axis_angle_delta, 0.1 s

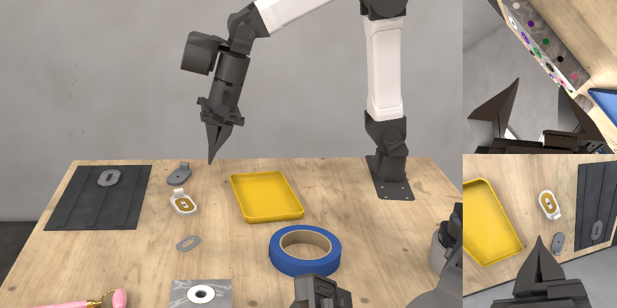R 417 -189 79, 26 10 -96, 95 17 27, 0. L 276 334 118, 87 -25 -42, -9 76 -64, 75. Camera 296 692 504, 8 -90 -42, -100 -9 0

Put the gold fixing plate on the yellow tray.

right position: 1.4 1.6 -0.7; rotation: -0.53 0.50 0.68 8.1; gripper: 0.0
